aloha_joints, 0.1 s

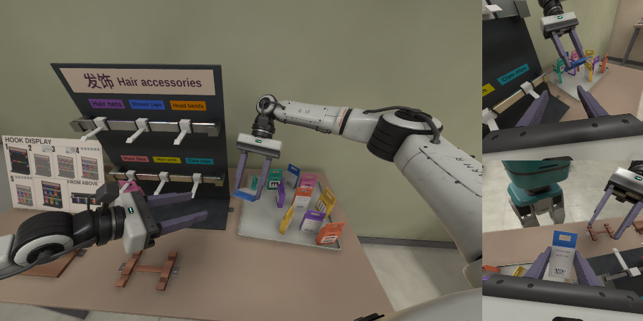R joints 91 35 -95 68 -49 97 75, 451 -142 208, -49 42 -76, 65 76 0, 57. L joints 70 56 -85 123 -104 24 -2, 450 12 207, 34 -81 -47, -92 -38 0, 74. Torso joints 356. Base. Head -18 38. Camera 152 -26 577, 75 -24 -62, -31 -95 0
[1.216, 0.985, -1.488, 2.146, -1.822, 0.419, -0.033, 0.58, 1.590, 0.604, -1.654, 1.194, -0.852, 1.697, 1.317, 0.44, 0.356, 0.000, 0.000, 0.000, -0.314, 0.664]

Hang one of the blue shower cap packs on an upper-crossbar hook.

[1.251, 0.895, -1.506, 2.099, -1.624, 0.395, -0.239, 0.58, 1.504, 0.711, -1.597, 1.252, -0.686, 1.572, 1.462, 0.41, 0.357, 0.000, 0.000, 0.000, -0.313, 0.664]
